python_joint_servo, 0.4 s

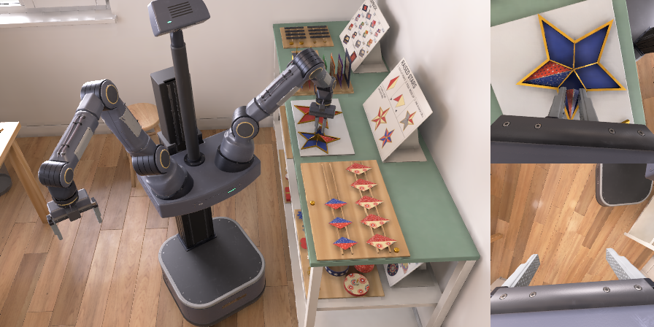R joints 41 -2 -1 86 -15 82 -42, 283 -514 292, 0 0 -100, 0 100 0, 110. L joints 57 28 -50 99 37 59 9, 68 587 38, 15 -17 -97, -75 -66 0, 20. Torso joints 536. Base. Camera 1306 -501 1355, -64 36 -68, 51 86 -3
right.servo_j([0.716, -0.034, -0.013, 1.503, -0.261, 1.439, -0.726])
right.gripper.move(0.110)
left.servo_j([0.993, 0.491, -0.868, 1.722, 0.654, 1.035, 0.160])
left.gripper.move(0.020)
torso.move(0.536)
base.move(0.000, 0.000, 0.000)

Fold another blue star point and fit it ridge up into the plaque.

left.servo_j([1.007, 0.508, -0.855, 1.717, 0.664, 1.035, 0.142])
left.gripper.move(0.013)
